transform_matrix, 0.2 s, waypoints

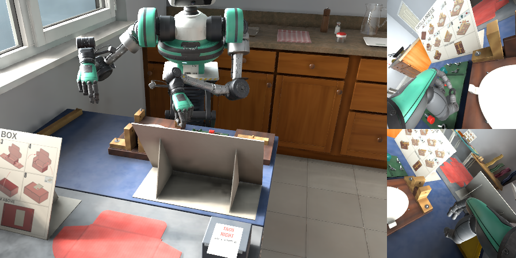R 470 -379 966, 0 0 -100, 98 21 0, 27, tips 15 26 124, 24 68 125, 6 68 125, -10 40 66, -22 39 59. L 442 -38 830, 10 4 -99, -92 -38 -11, 7, tips 18 -31 106, 18 -62 108, 7 -44 65, -10 -42 58, -22 -41 52. Base. Camera 1833 27 1542, -89 -1 -46, -1 100 0
right matrix: -0.211 0.977 -0.001 0.470 0.977 0.211 -0.001 -0.379 -0.001 -0.001 -1.000 0.966; gripper: 0.027; thumb: 0.015 0.026 0.124; index: 0.024 0.068 0.125; middle: 0.006 0.068 0.125; ring: -0.010 0.040 0.066; little: -0.022 0.039 0.059
left matrix: 0.382 -0.918 0.102 0.442 -0.924 -0.380 0.042 -0.038 0.000 -0.110 -0.994 0.830; gripper: 0.007; thumb: 0.018 -0.031 0.106; index: 0.018 -0.062 0.108; middle: 0.007 -0.044 0.065; ring: -0.010 -0.042 0.058; little: -0.022 -0.041 0.052
base: 0.000 0.000 0.000

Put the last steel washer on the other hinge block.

right matrix: -0.207 0.978 0.003 0.470 0.978 0.207 -0.002 -0.379 -0.002 0.002 -1.000 0.967; thumb: 0.015 0.027 0.125; index: 0.024 0.067 0.125; little: -0.021 0.039 0.059
left matrix: 0.043 -0.988 0.145 0.402 -0.999 -0.043 0.002 -0.083 0.004 -0.145 -0.989 0.841; gripper: 0.000; thumb: 0.018 -0.033 0.105; index: 0.019 -0.058 0.106; little: -0.021 -0.041 0.053
